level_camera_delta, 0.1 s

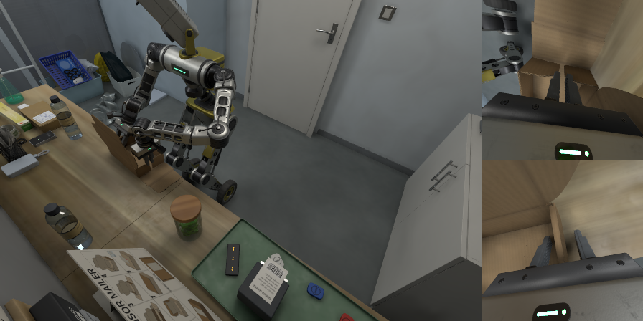R -553 822 864, -40 78 -48, -77 -1 63, 44. L -362 788 729, -11 99 9, -63 0 -77, 11. Base. Camera 1602, 5 72 69, 100 -7 0

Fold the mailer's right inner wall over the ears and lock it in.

R500500499499500500500 L501507501500501501501 B500500500
